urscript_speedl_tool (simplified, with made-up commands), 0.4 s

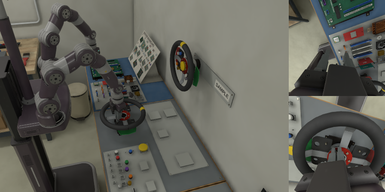R -135 985 1071, 0 100 1, -66 -1 75, 7. L -349 888 1534, 1 100 0, 97 -1 -24, 46. Base. Camera 1951, 1 61 79, 100 -2 0

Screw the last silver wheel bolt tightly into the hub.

right: speedl(in_tool([0.000, 0.000, 0.002, 0.00, 0.02, -2.20]), a=5)
right: rq_move(194)
left: speedl(in_tool([0.000, 0.000, 0.000, 0.00, 0.00, 0.00]), a=5)
left: rq_move(130)
set_base([0.000, 0.000, 0.000])
